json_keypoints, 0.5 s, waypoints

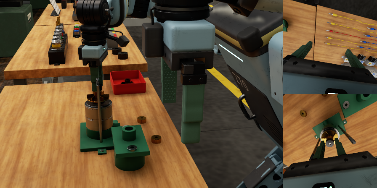R 523 -99 168, 0 1 -100, 23 97 0, 33. L 419 458 327, 0 0 -100, 0 100 0, 110. Base. Camera 520 867 516, -12 -92 -37, -99 13 -1
{"right": {"points": [522.9, -99.7, 288.3, 516.4, -124.7, 168.2, 528.7, -73.4, 168.4]}, "left": {"points": [419.4, 457.8, 446.5, 419.4, 522.8, 326.6, 419.6, 392.8, 326.5]}, "base": [0.0, 0.0, 0.000]}

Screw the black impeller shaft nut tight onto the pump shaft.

{"right": {"points": [523.1, -99.4, 287.6, 530.0, -117.5, 167.5, 515.1, -80.6, 167.7]}, "left": {"points": [419.4, 457.6, 446.8, 419.3, 522.7, 326.8, 419.5, 392.7, 326.8]}}
